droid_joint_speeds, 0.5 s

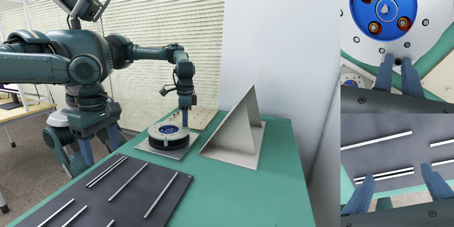R joints 95 64 -100 108 -89 85 44, 432 -302 114, -1 1 -100, 1 -100 -1, 71. L joints 87 17 -97 79 -91 82 -95, 510 52 67, 0 0 -100, -40 92 0, 15. Torso joints 371. Base. Camera 780 -574 363, -44 82 -35, 89 46 -3

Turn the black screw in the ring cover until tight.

[0.00, 0.00, 0.00, 0.00, 0.00, 0.00, 0.00, 0.36, -0.02, 0.00, 0.03, 0.00, -0.03, 0.02, 2.08, 0.87, 0.000, 0.000, 0.000, 0.000]
